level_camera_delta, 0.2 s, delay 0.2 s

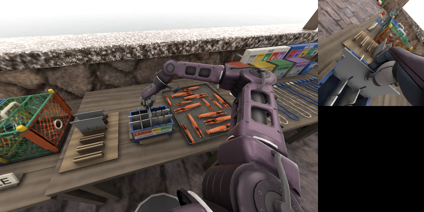R -48 354 361, -6 100 -3, -96 -6 -26, 0, tips 12 37 104, 19 46 105, 5 45 105, -9 36 47, -18 35 43. Base. Head -31 44. Camera 528, 0 69 72, 100 0 0

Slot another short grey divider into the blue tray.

R499560500t506538474i496480488m498480487r500500500l500500500 B500500500
